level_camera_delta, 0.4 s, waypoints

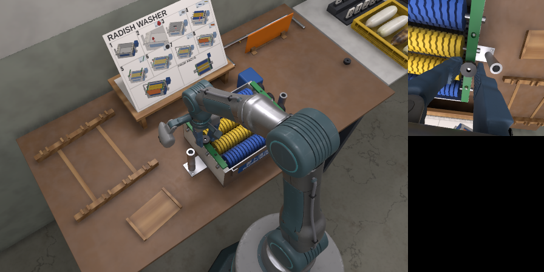R -7 1020 596, 1 100 1, -88 2 -47, 29. Base. Camera 1172, 0 86 52, 100 0 0

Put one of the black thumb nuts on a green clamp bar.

R501503513500611501498 B500500500
